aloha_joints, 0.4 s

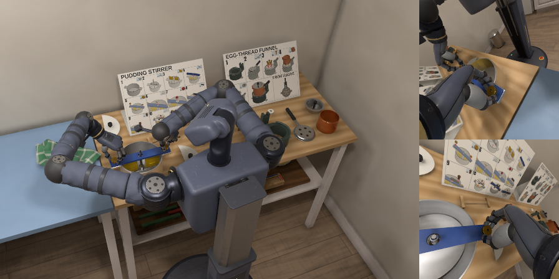R joints 99 1 -103 105 72 -105 142, 443 36 118, 0 1 -100, 78 -63 0, 20, tips 15 29 124, 24 64 125, 6 65 125, -10 43 56, -22 42 51. L joints 101 56 -111 91 134 -81 -99, 460 261 118, 0 -1 -100, 58 82 -1, 20, tips 16 -28 124, 24 -63 126, 6 -63 125, -10 -43 56, -22 -42 51. Torso joints 703. Base. Camera -761 517 1520, 60 -35 -72, -45 -89 6
[1.762, 0.980, -1.937, 1.590, 2.338, -1.422, -1.731, 0.21, 0.016, -0.028, 0.124, 0.024, -0.063, 0.126, 0.006, -0.063, 0.125, -0.010, -0.043, 0.056, -0.022, -0.042, 0.051, 1.721, 0.013, -1.794, 1.830, 1.263, -1.827, 2.472, 0.21, 0.015, 0.029, 0.124, 0.024, 0.064, 0.125, 0.006, 0.065, 0.125, -0.010, 0.043, 0.056, -0.022, 0.042, 0.051, 0.703, 0.000, 0.000, 0.000]

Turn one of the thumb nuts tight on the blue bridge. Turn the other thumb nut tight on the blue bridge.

[1.745, 0.828, -1.925, 1.497, 2.267, -1.687, -2.103, 0.05, 0.015, -0.041, 0.121, 0.022, -0.053, 0.123, 0.006, -0.056, 0.123, -0.011, -0.043, 0.055, -0.022, -0.042, 0.051, 1.654, -0.081, -1.740, 1.582, 1.477, -2.015, 2.851, 0.05, 0.017, 0.043, 0.120, 0.022, 0.058, 0.124, 0.006, 0.060, 0.123, -0.010, 0.043, 0.056, -0.021, 0.041, 0.051, 0.702, 0.000, 0.000, 0.000]
